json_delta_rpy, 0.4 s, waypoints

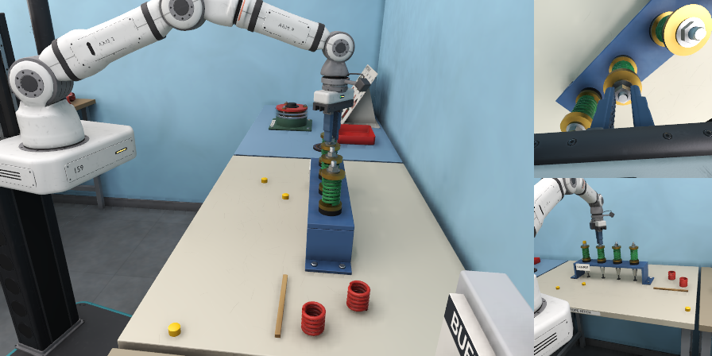R 738 265 220, 0 0 -100, -43 -91 0, 18. Base. Camera 928 -724 507, -32 87 -38, 94 35 1

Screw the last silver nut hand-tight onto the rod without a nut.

{"arm": {"position": {"x": -0.4, "y": -0.7, "z": -0.4}, "rotation": {"roll": 0.0, "pitch": 0.0, "yaw": -33.1}, "grip": 0.00}, "base": {"forward": 0.1, "left": 0.0, "turn_left": 0.0}}
